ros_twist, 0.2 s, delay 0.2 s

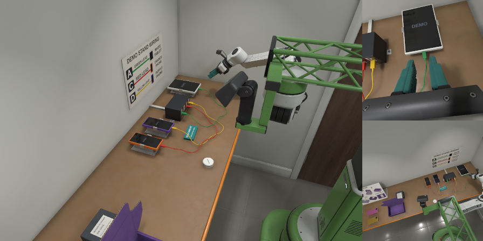R 735 -566 992, 71 -2 -70, -3 -100 0, 28. Base. Camera 408 880 1740, 28 -74 -61, -94 -34 -1

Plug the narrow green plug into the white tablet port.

twist: {linear: {x: -0.012, y: 0.000, z: 0.011}, angular: {x: 0.00, y: 0.00, z: 0.00}}
gripper: {position: 0.028}
cmd_vel: {linear: {x: 0.000, y: 0.000}, angular: {z: 0.00}}
